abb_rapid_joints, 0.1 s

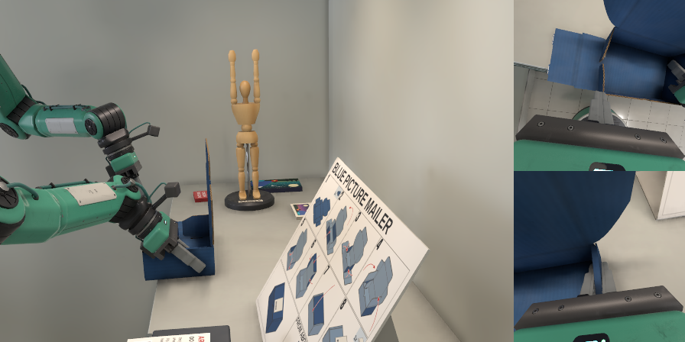R joints 38 15 -83 84 -5 -68 84, 593 3 797, 71 1 -70, 2 -100 0, 9. L joints 8 42 -38 118 27 -75 50, 473 225 865, 37 -13 -92, 2 -99 15, 0. Torso joints 778. Base. Camera 625 -1089 1266, 8 96 -25, 100 -9 -3
T_ROB_R: MoveAbsJ [38.5,15.4,-82.9,84.4,-5.3,-67.6,84.1], vmax, fine, tool0;
T_ROB_R: g_MoveTo 9.0;
T_ROB_L: MoveAbsJ [8.2,42.2,-37.8,118.5,27.1,-74.6,50.0], vmax, fine, tool0;
T_ROB_L: g_MoveTo 0.0;
Set_torso [778.3];
Set_base [0.0,0.0,0.0];

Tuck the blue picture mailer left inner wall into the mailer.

T_ROB_R: MoveAbsJ [38.2,15.2,-83.1,83.5,-5.4,-66.9,84.5], vmax, fine, tool0;
T_ROB_R: g_MoveTo 0.0;
T_ROB_L: MoveAbsJ [-0.5,47.9,-36.0,122.5,16.8,-65.0,54.8], vmax, fine, tool0;
T_ROB_L: g_MoveTo 0.3;
Set_torso [777.2];
Set_base [-0.1,0.0,0.0];
